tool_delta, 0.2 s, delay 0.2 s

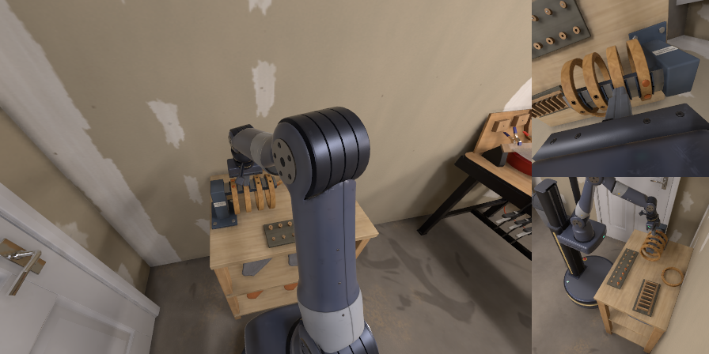R -74 517 527, -5 97 22, -98 -1 -20, 0. Base. Head -10 43. Camera 711, 0 68 73, 100 0 0

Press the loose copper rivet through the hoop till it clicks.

R500500504500500500501 B500500500
